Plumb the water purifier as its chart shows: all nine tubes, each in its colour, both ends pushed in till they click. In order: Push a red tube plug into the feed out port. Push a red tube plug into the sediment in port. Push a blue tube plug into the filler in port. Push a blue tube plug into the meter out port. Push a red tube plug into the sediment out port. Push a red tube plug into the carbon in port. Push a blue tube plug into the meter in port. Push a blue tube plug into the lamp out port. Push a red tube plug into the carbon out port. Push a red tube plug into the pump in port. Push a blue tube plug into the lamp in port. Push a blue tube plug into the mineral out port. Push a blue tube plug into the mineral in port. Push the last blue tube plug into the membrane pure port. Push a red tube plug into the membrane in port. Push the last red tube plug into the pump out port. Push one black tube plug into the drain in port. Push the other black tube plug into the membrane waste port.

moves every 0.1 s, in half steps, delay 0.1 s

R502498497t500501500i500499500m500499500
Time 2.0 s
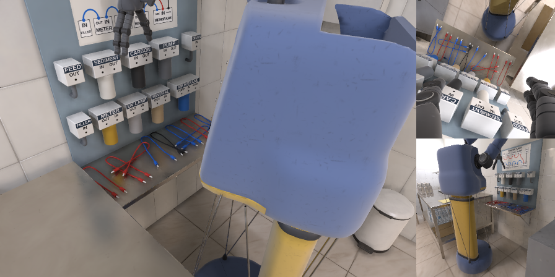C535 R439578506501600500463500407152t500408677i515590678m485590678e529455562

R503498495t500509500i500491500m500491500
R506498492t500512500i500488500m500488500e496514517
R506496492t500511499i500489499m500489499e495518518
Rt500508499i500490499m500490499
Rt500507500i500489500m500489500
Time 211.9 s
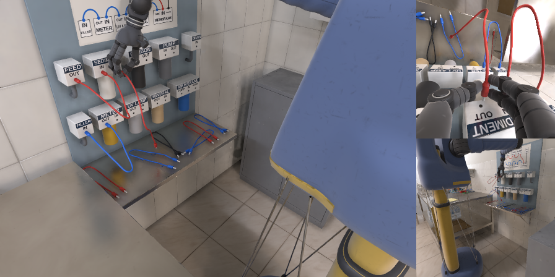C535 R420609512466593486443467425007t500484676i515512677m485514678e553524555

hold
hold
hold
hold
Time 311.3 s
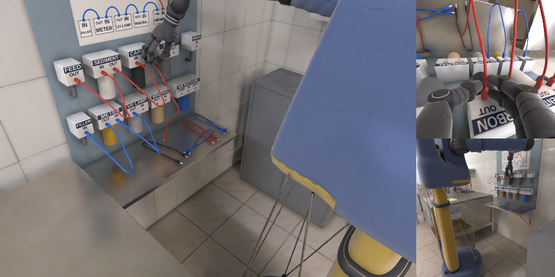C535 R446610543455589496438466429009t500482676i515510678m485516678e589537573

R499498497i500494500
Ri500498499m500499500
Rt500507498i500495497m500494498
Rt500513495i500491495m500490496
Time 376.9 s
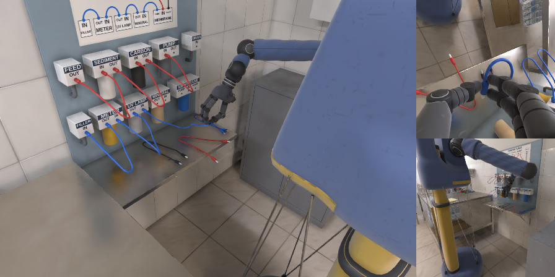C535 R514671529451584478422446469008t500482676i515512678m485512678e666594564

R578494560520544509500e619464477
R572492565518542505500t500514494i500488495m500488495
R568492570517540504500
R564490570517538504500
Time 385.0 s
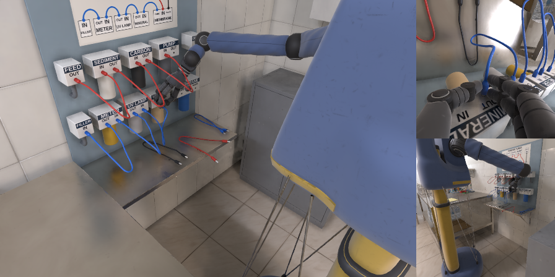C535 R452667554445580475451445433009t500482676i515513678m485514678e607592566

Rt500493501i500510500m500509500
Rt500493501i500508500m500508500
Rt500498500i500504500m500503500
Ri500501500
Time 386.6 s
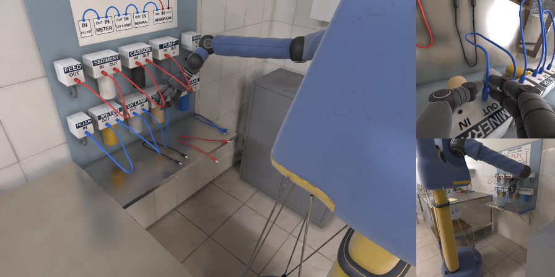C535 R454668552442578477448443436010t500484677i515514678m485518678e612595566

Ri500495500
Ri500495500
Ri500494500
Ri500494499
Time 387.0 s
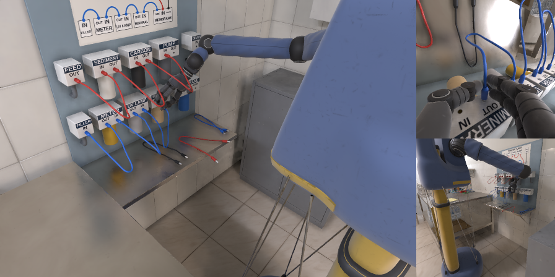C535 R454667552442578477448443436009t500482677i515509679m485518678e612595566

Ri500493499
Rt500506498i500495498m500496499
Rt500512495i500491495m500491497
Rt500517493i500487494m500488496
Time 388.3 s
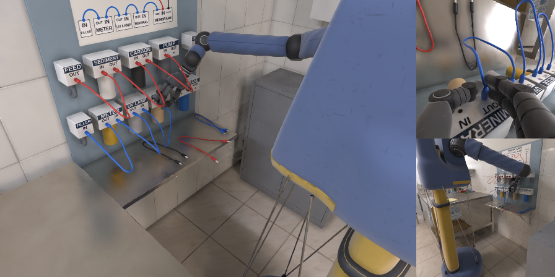C535 R453667552447580472445443439003t500485676i515506678m485515677e607593566

R488496511
R489496509
Ri500488495
R493496503
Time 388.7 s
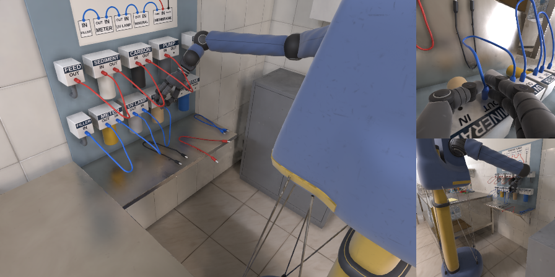C535 R452667553447580472445443439003t500485676i515506678m485515677e605593566

hold
Rm500490496
hold
R498496499
R503496495i500489495
R503496495t500508496i500497497m500495498
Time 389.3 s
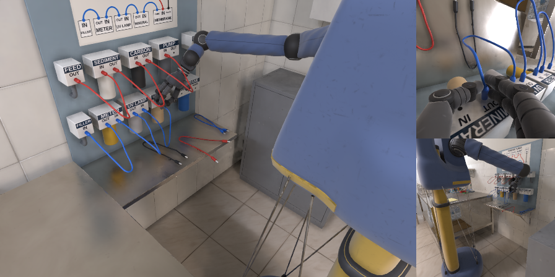C535 R452667553447580472445443439003t500485676i515506678m485515677e605593566

Rt500497499i500510499m500504500
Rt500490500i500517500m500509501
Rt500490501i500516501m500509501
Rt500492501
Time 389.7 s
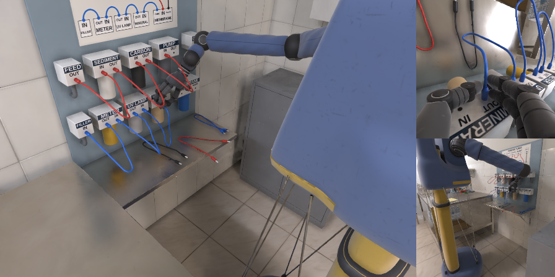C535 R453667553447580472445443439017t500479676i515517677m485520678e606593566

Rt500497500i500504500
Ri500501500m500501500
hold
hold
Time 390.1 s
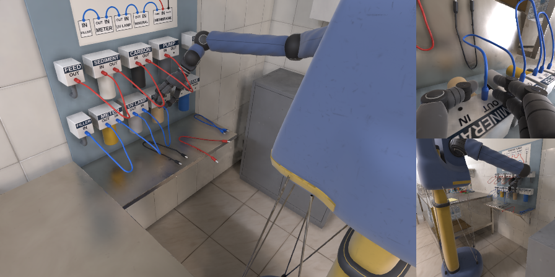C535 R453667553447580472445443439028t500474676i515524678m485524678e606593566

hold
R511488495
R523480494502498501500
R543474490504488501500
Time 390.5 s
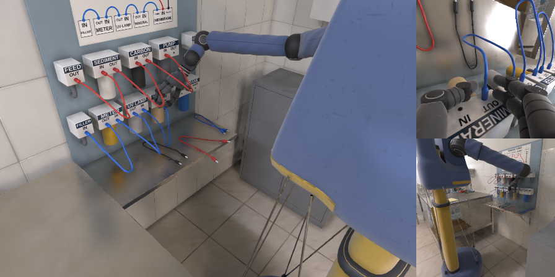C535 R454666553447580472445443439028t500474676i515524678m485524678e609592567

R563476482507474500500
R581482473513456502500
R591494465518442502500
R596504458521432502500e528458519
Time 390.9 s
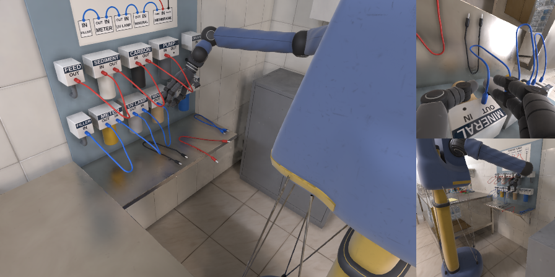C535 R468662549453582467462447424028t500474676i515524678m485524678e618587570

R598510455522426500500
R597512452522424500500
R597514452522424500500
R597512452523424501500
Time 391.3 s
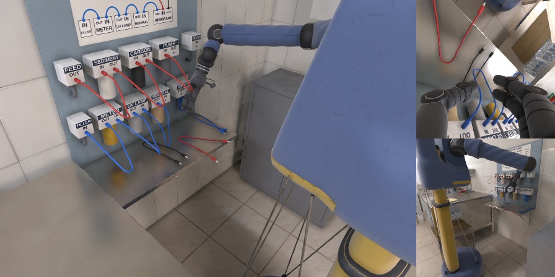C535 R487664541467586461501459409028t500474676i515524678m485524678e622581573

R596514454524424500500
R588516456524424500500
R573520455523422501500
R557526459522422503500
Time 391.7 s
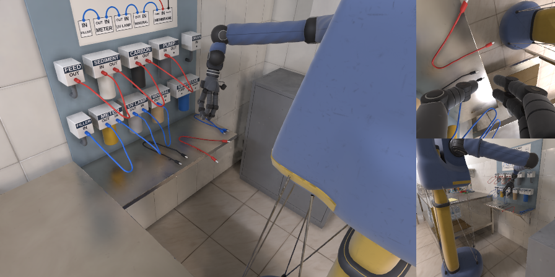C535 R509669531488593465555477420028t500474676i515524678m485524678e624574575

R539528464521424505500e463484501
R527532467521426505500e453464505
R520532470520428506500e447442507
R516534470520426506500e438418509
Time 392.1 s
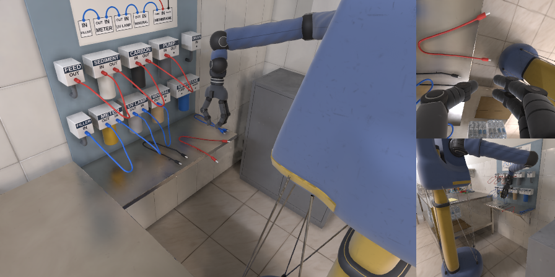C535 R517675525500597477590490458028t500474676i515524678m485524678e615567576

R516536472519426508500e442432504
R512540479516424508500e453468498
R507548486514424507500e464502493
R500554493512424508500e466516489
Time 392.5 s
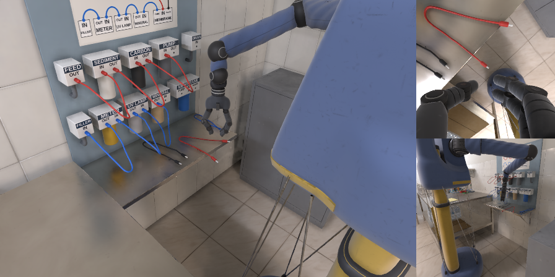C535 R520683521503599489600497504028t500474676i515524678m485524678e606558576

R495560497510426507500e471520490
R492566497508430506500e478530490
R493570500508434506500e488542489
R494570498507450507500e496550488
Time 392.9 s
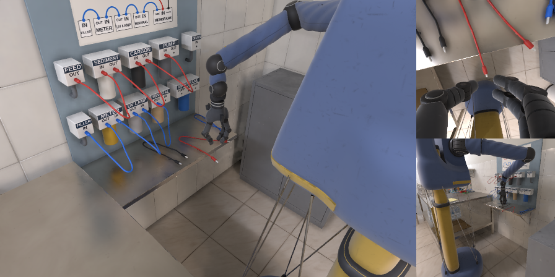C535 R519698521502600497581500559028t500474676i515524678m485524678e598564573

R498570499506466506500e500544490
R498554499504482505500e501536491
R498538499e502526494
R499518497
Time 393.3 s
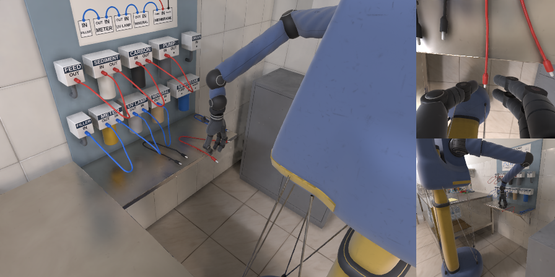C535 R518710521499600501566500575028t500474676i515524678m485524678e598571572

hold
hold
R499496497502500501500
hold
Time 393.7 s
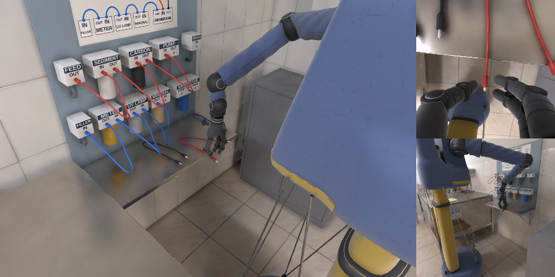C535 R518713521499600501565500576028t500474676i515524678m485524678e598572571

hold
R498510499
R498520499500502500500
R499526497
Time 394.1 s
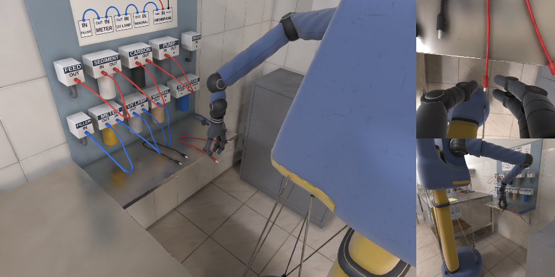C535 R518715521499600501565500576028t500474676i515524678m485524678e597574571

R498524499498502499500
R498526499
R498524499
R501514498
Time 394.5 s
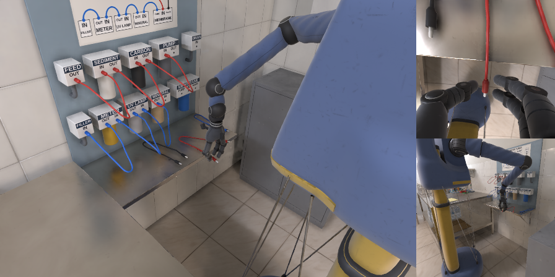C535 R518720521499600500566500575028t500474676i515524678m485524678e597577570

hold
hold
Rt500503500i500496500m500496500
Rt500504500i500495500m500495500
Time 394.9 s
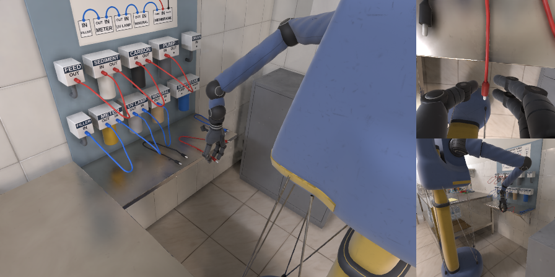C535 R518722521499600500566500575028t500474676i515524678m485524678e597578569

R499498497i500495500m500495500
Rt500504501i500495500m500495500
Rt500504501i500495500m500495500
Rt500504500i500495500m500495500
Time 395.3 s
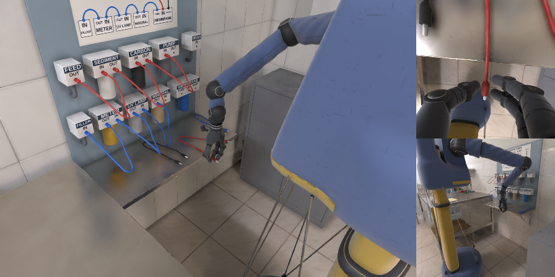C535 R518722521499600500566500575018t500478676i515519678m485519678e597578569

Rt500506500i500495500m500495500
Rt500503500i500495500m500495500
Rt500500499i500495500m500500499
Rt500504499i500497499m500496499
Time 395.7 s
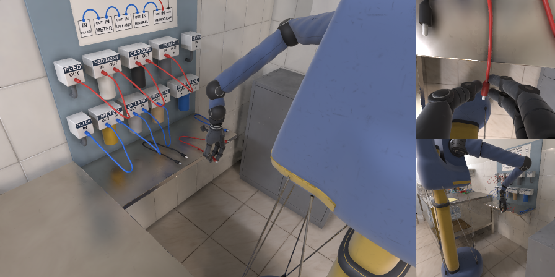C535 R518722521499600500566500575010t500482677i515514679m485515679e597578569

Rt500510496i500494497m500493497
Rt500514495i500492496m500490496
Ri500491496m500490496
hold
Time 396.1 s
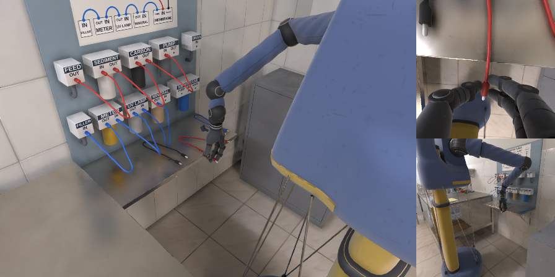C535 R518722521499600500566500575008t500483677i515512678m485514678e597578569

hold
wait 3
R498490499498500496500
R497484501494500494500
R491474506491500492500
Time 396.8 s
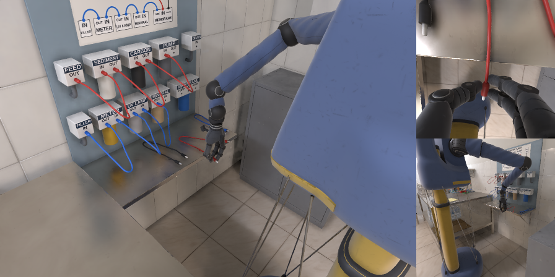C535 R518721521501600499566500575007t500483677i515512678m485514678e596577569

R486468510491500489500
R477470520492500490500
R471482529494500491500
R462490539
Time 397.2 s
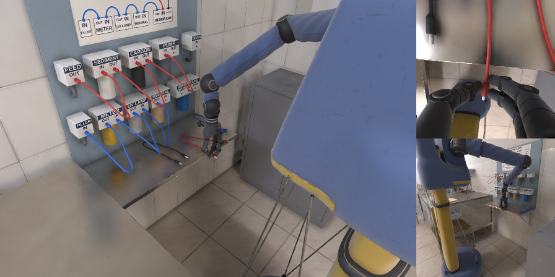C535 R515716524506600494566500575007t500483677i515512678m485514678e593574569

R458494544
R457498546
R458500544
R463500540
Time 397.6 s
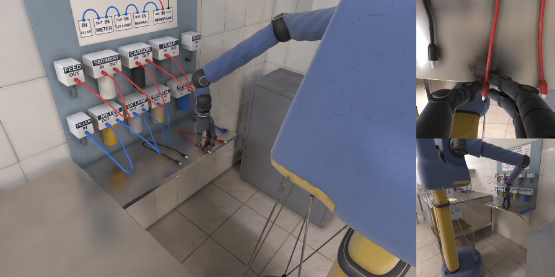C535 R506716535509599492566500575007t500483677i515512678m485514678e585573567

R469500535
R476500525
R484500516
R493498507
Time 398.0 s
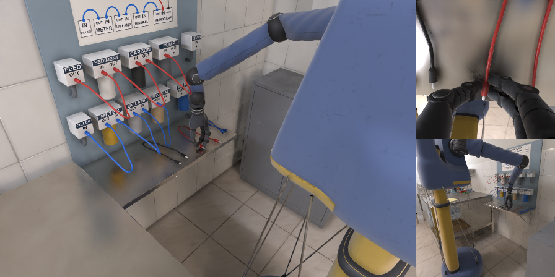C535 R500716541509599492566500575007t500483677i515512678m485514678e582573566

hold
hold
hold
hold
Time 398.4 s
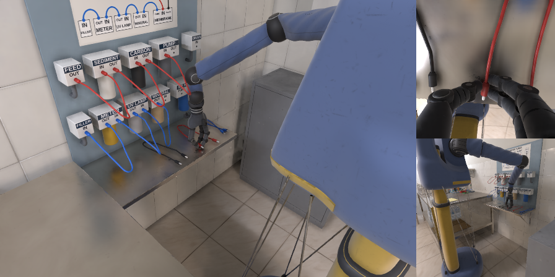C535 R499716542509599492566500575007t500483677i515512678m485514678e582573566

Rt500510496i500493497m500492497
Rt500503498i500500499m500498499
Rt500495500i500508500m500506500
Rt500493500i500510500m500508500
Rt500492500i500510500m500508500
